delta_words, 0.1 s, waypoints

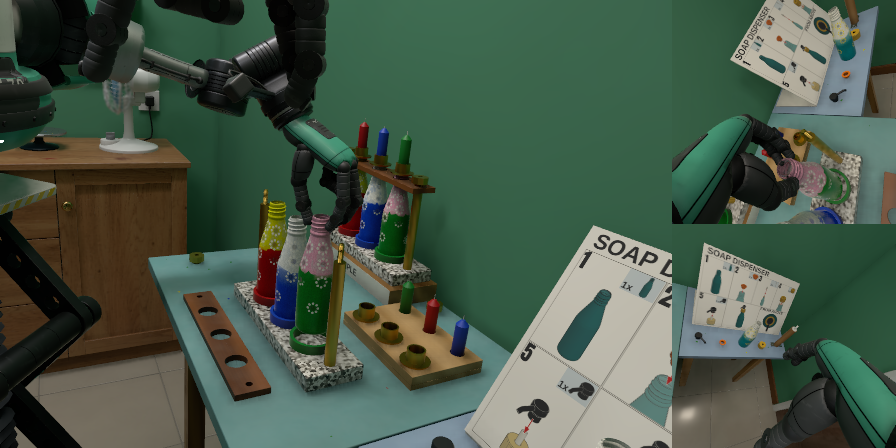R -76 16 300, 0 100 1, 99 0 -14, 96, tips 15 -12 123, 24 105 124, 6 106 125, -10 40 66, -21 39 59. L 0 214 678, 1 100 1, -95 1 32, 19, tips 15 -29 124, 24 -63 126, 6 -64 125, -11 -43 56, -22 -42 51. Base. Camera 435, 3 31 95, 100 -9 0

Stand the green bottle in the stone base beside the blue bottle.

R near 1 tipaway 0t500500500i499500500m500500500r500500499l499500501 L right 2 tipaway 0 close 14t501485496i499508498m500506498r500500500l501501501 B500500500
